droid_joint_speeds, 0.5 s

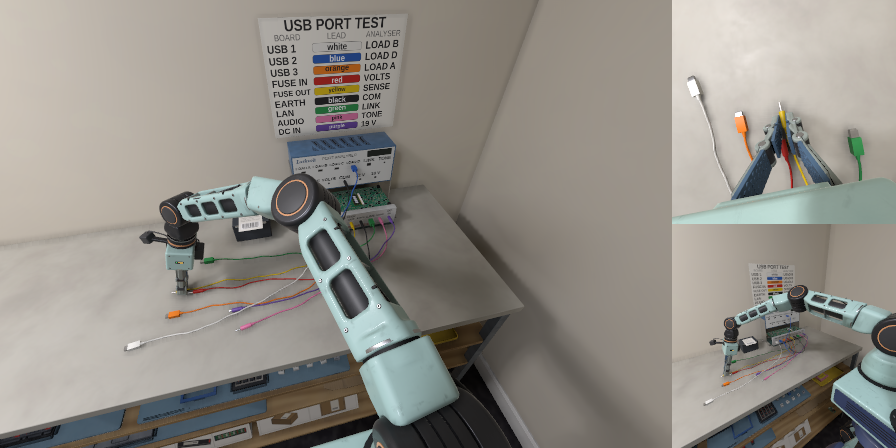R joints -7 76 55 60 -46 54 -40, 581 423 875, -1 31 -95, 100 1 0, 9. Torso joints 411. Base. Camera 2 115 1555, 72 -18 -67, -24 -97 0

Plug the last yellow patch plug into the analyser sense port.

[0.35, -0.43, -0.05, 0.40, 0.14, -0.09, 0.48, 1.00, -0.001, 0.000, 0.000, 0.000]
